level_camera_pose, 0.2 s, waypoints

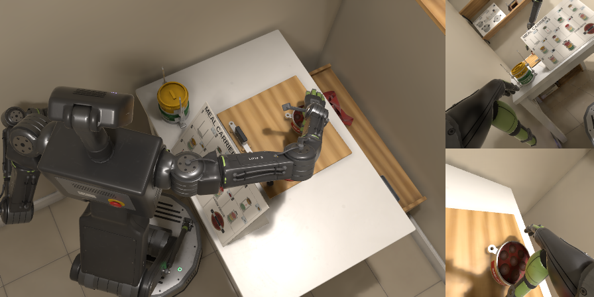R 372 1558 811, -1 100 0, 23 0 97, 96, tips 15 -32 111, 21 125 111, 4 126 112, -12 126 108, -30 122 88. L -460 1506 724, 35 93 13, -86 37 -35, 96, tips 15 12 123, 21 -106 124, 4 -106 125, -13 -107 122, -28 -104 102. Base. Camera 1650, 4 92 39, 100 -4 0
R593889453499600500523500597096t500500500i500500500m500500500r500500500l500500500 L385876431535593513414537465096t500500500i500500500m500500500r500500500l500500500 B500500500

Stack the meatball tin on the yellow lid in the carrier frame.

R593890453499600500524500597096t499500501i500501500
